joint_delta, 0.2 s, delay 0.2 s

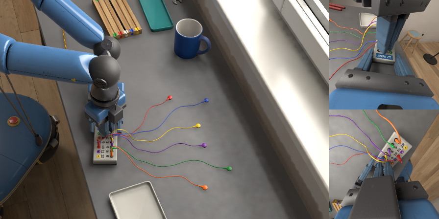R joints -15 38 54 0 -92 32, 629 -64 47, 0 0 -100, -29 -96 0, 9. L joints -11 19 55 74 -48 88, 618 -49 21, 44 -81 -38, -88 -47 0, 60. Torso joints 695. Camera 1061 -761 1205, -22 57 -79, 90 44 6

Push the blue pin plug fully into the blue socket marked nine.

R506521459500520494491 L497504490482506508490
